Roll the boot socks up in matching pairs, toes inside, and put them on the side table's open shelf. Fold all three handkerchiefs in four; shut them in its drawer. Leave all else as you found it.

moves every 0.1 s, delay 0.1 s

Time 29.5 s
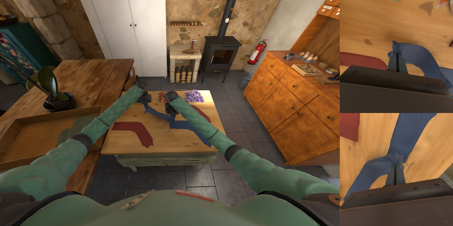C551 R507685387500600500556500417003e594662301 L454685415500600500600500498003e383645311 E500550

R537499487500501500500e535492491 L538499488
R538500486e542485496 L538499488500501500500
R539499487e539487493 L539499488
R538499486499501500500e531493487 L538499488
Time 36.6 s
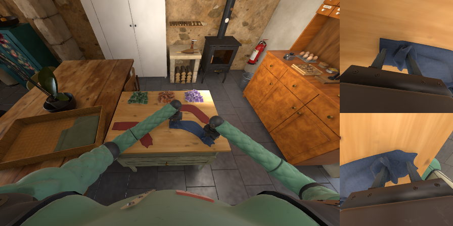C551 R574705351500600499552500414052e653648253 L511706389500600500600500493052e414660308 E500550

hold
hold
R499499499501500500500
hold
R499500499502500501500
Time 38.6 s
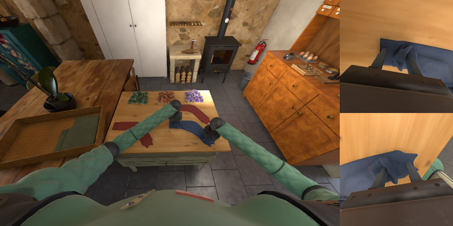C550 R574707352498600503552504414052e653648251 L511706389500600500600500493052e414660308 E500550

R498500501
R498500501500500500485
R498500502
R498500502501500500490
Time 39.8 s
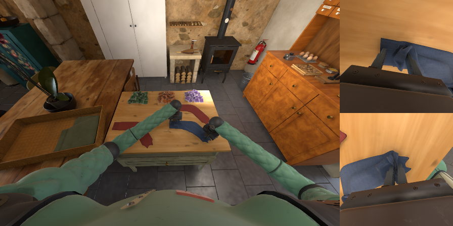C550 R572707355497600506552507415008e652649253 L511706389500600500600500493052e414660308 E500550

R497501502
R497501502
R498501501
hold
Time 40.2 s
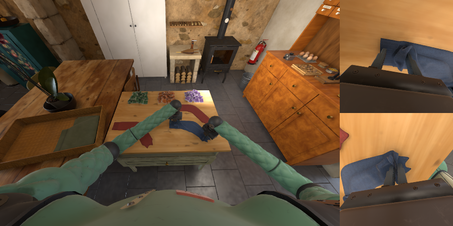C550 R571707356497600506552507415008e651650254 L511706389500600500600500493052e414660308 E500550

hold
R499498500 L499495499500500500503
R499494500 L498490498500500500508
R497486501 L496484495
R495477503 L495479491500500500503
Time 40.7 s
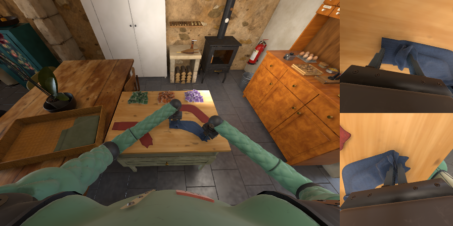C551 R571705356497600506552506415008e651650254 L510703389500600500600501493060e414660308 E500550

R493470504499500500500 L492476487
R492465505498500499500 L490475484500500500503
R491463505498500498500 L488476481
R491464505498500498500 L488478480500500500503
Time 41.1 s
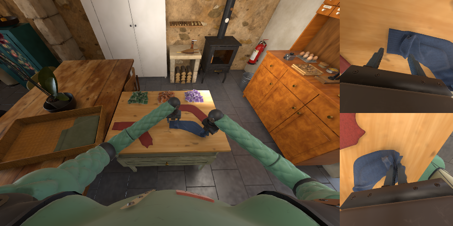C551 R568691359498600504552504414008e650649261 L506692382500600501600501493066e408660306 E500550

R492463504498501499500 L488480479
R493462501498501499500e498493522 L487481479e486498496
R496463497e510481524 L488484479e481493501
R499463495e521468526 L488486479500500500504e476487506
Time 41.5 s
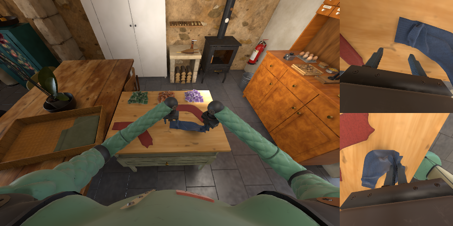C551 R566675360500600502551502414008e651645269 L502685373500600501600500493069e400659304 E500550

R502465491499500500500e526462523 L487489479e474484507
R504464487e526460519 L487490478e473483507
R505464485e523465513 L488491478e474482507
R505464485e521465511 L488492479499500499504e475481508
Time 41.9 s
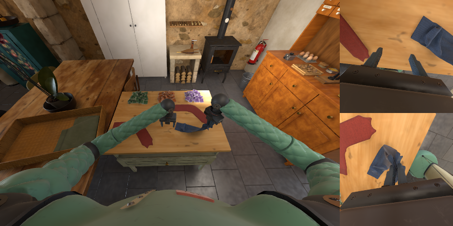C551 R567662356500600501551501414008e660632275 L497681365499600501600501493073e391654305 E500550

R505464485e517470508 L488492479e476480507
R505465485e514474505 L488493478e478482506
R506467483e514477502 L488492479e483488501
R508469480e516473499 L489493480500500500504e488495496
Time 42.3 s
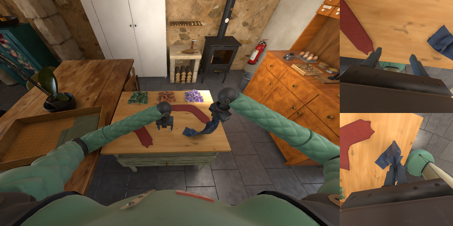C551 R570647350500600501551501414008e669618277 L492678356500600501600500493077e379646307 E500550

R509473477e516474494 L492494481
R510477474e515478489 L493495483
R511481470e516479483 L494497485
R512485468 L495497486
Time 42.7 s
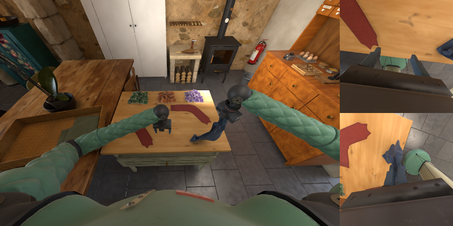C550 R574636338499600501551501414008e679604271 L489676348500600501600500493081e373645304 E500550

R513486467 L496497487
R512487468 L496497487499500500503
R510490475499500500500 L496498489e496497501
R505494488 L497499491500500500500e495493504
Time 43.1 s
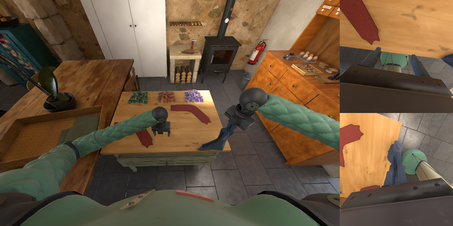C550 R580631326499600501551501414008e686592261 L487675344500600500600500493084e371645302 E500550

L498499495e498494504
R499499500
L499499499
hold
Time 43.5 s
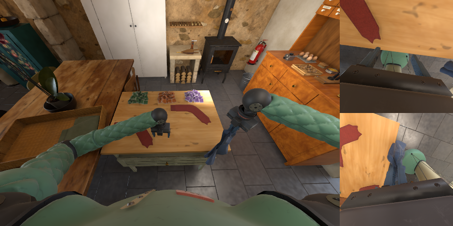C550 R580631325499600500551501414008e687591260 L487676342500600500600500493084e370643303 E500550

hold
hold
hold
hold
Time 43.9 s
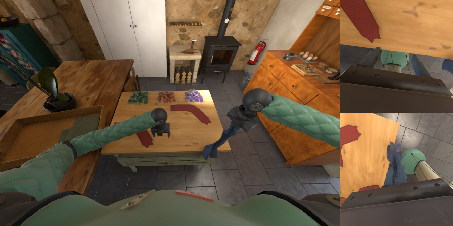C550 R580631325499600500551501414008e687591260 L487676342500600500600500493084e369643303 E500550

hold
hold
hold
hold
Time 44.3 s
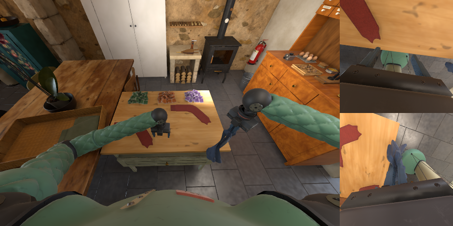C550 R580631325499600500551501414008e687591260 L487676342500600500600500493084e370643303 E500550

hold
hold
hold
hold
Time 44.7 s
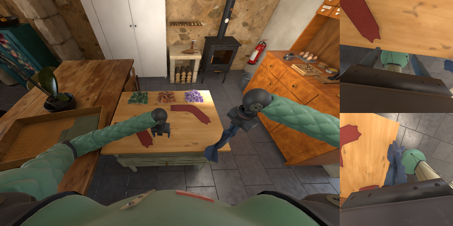C550 R580631325499600500551501414008e687591260 L487676342500600500600500493084e370643303 E500550

hold
hold
hold
hold
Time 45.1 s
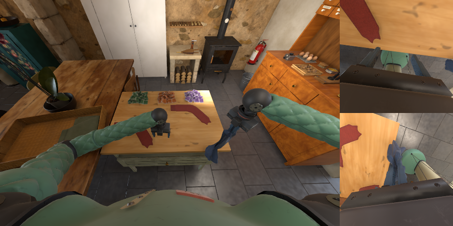C550 R580631325499600500551501414008e687591260 L487676342500600500600500493084e370643303 E500550

hold
hold
hold
hold
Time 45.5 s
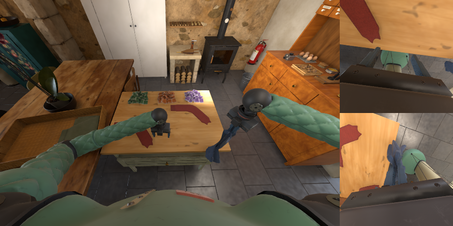C550 R580631325499600500551501414008e687591260 L487676342500600500600500493084e370643303 E500550

hold
hold
hold
hold
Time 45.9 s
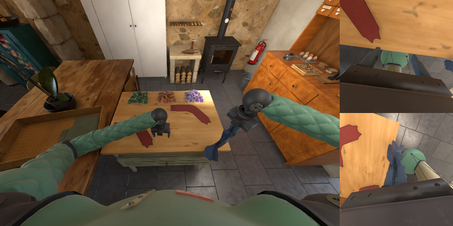C550 R580631325499600500551501414008e687591260 L487676342500600500600500493084e370643303 E500550

hold
hold
hold
hold
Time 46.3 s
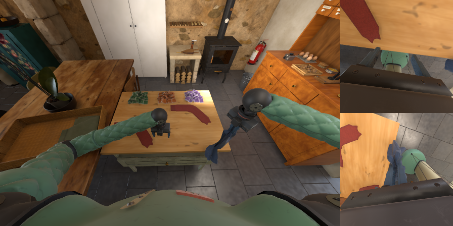C550 R580631325499600500551501414008e687591260 L487676342500600500600500493084e370643303 E500550

hold
hold
hold
hold
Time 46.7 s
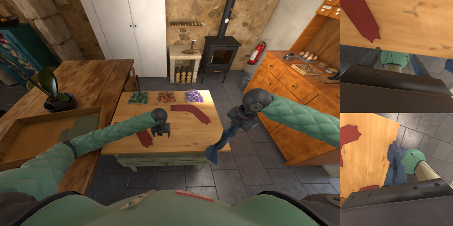C550 R580631325499600500551501414008e687591260 L487676342500600500600500493084e370643303 E500550

hold
hold
hold
hold
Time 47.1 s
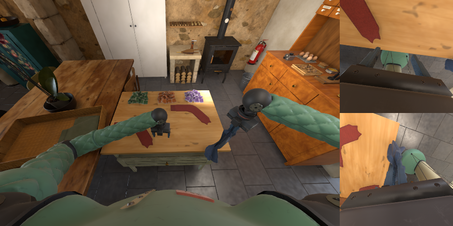C550 R580631325499600500551501414008e687591260 L487676342500600500600500493084e370643303 E500550

hold
hold
hold
hold
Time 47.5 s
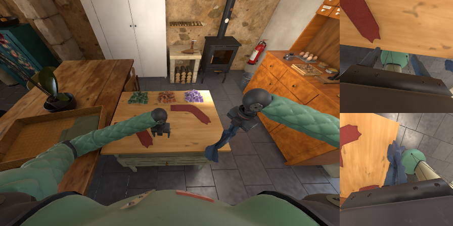C550 R580631325499600500551501414008e687591260 L487676342500600500600500493084e370643303 E500550

hold
hold
hold
hold
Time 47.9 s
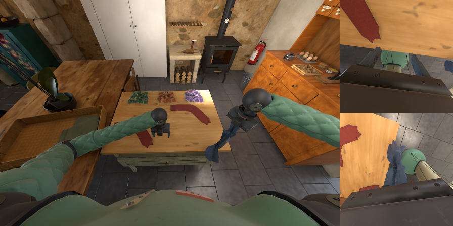C550 R580631325499600500551501414008e687591260 L487676342500600500600500493084e370643303 E500550

hold
L501500496499499499500
L506502491497498497500e503503500
L512505486495497494500e503505497
L517507480492495491500e504508493
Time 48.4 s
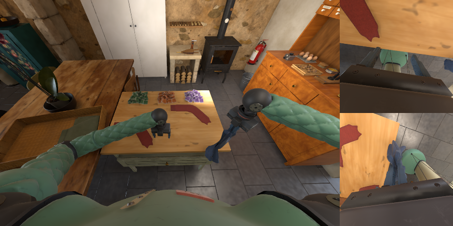C550 R580631325499600500551501414008e687591260 L488676341502600498600498495084e370644302 E500550

L522508473489493489500e504511490
L527508466486491487500e505514487
L532506460483488485500e506515483
L536504455479485484500e506517480
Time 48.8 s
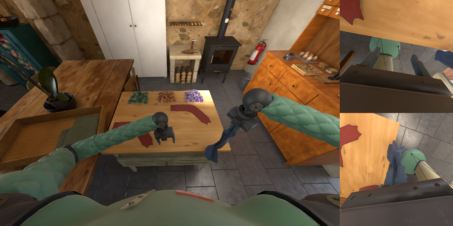C550 R580631325499600500551501414008e687591260 L500680328521596481598481509084e371650295 E500550

L539499454476484483500e506518478
L541492453472482483500e507519475
L542485453468479483500e507519471
L541479456464477484500e507519469
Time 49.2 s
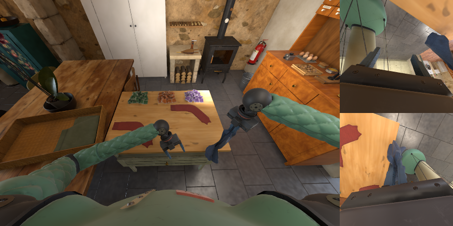C550 R580631325499600500551501414008e687591260 L515680310546579460587469538084e373656288 E500550

L541473460459476485500e508520466
L537468468457476487500e509520465
L533466477453476488500e509519462
L529465486449476489500e509518459
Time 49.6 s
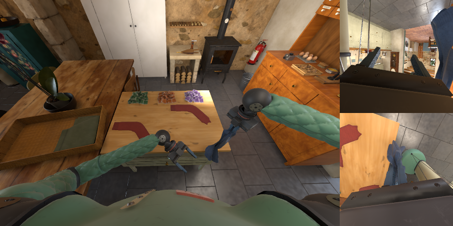C550 R580631326499600500551501414008e687591261 L532669294575538447561488578084e376664274 E500550

L524468497448477491500e509516459
L519474505445478493500e510515457
L513481513444480494500e510514456
L507491518446482494500e510511457
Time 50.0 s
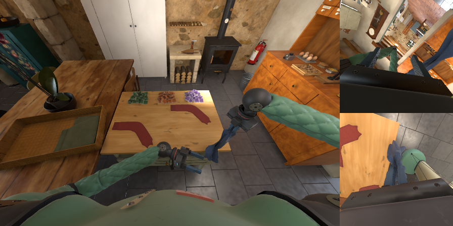C550 R580631326499600500551501414008e687591261 L544655293594488469532555577084e380672252 E500550

L504500521445483494500e510510457
L500509521446485494500e510508458
L497518519448487495500
L495525516452488496500
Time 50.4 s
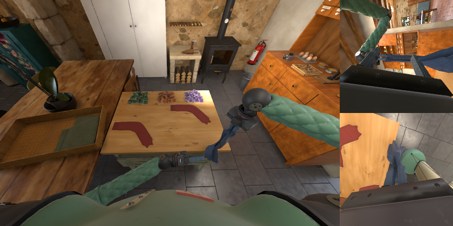C550 R580631326499600500551501414008e686591261 L546656301596472504526592528084e382674239 E500550

L495529512455489496500
L494531507459491496500
L494531503463492496500
L494529499468493497500
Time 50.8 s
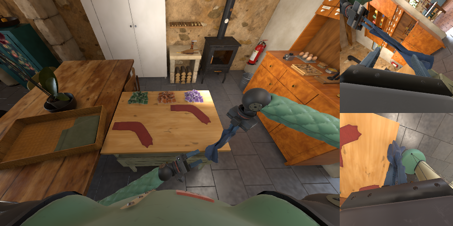C550 R580631326499600500551501414008e686592262 L544668307591480535531589468084e385676224 E500550

L495527496473494498500
L496521496479495498500
L497515496484496498500
L498511496489498499500
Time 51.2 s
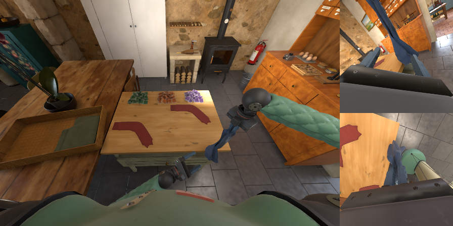C550 R580631326499600500551501414008e686592262 L542679306587494549539569438084e386675215 E500550

L498505498495499500500
hold
hold
hold
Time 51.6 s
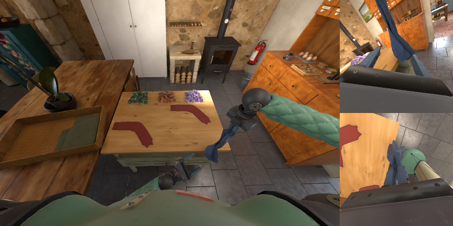C550 R580631326499600500551501414008e686592262 L542683305586499551541562433084e387675213 E500550

R498501497
R498503497
hold
R499499499
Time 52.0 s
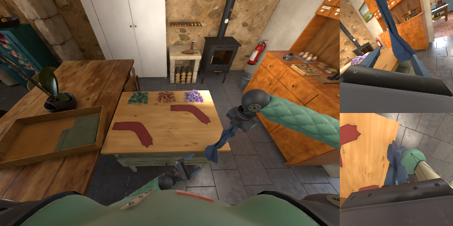C550 R580632326499600500551500414008e686592261 L542683305586499551541562433084e387675213 E500550

hold
hold
hold
hold
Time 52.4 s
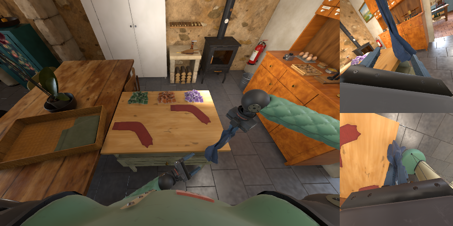C550 R580632326499600500551501414008e686592261 L542683305586499551541562433084e387675213 E500550

hold
hold
hold
hold
